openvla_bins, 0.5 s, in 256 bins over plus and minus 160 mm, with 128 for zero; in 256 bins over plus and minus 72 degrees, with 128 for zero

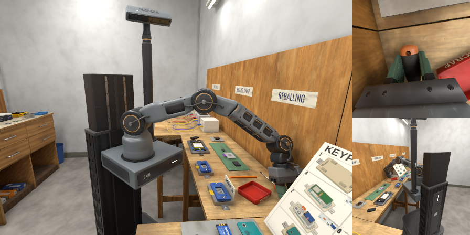R 414 290 619, 6 98 -20, -99 3 -12, 32. Base. Camera 434, 1 -98 -22

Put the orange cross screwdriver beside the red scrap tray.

128 128 128 128 128 129 125 128 128 128
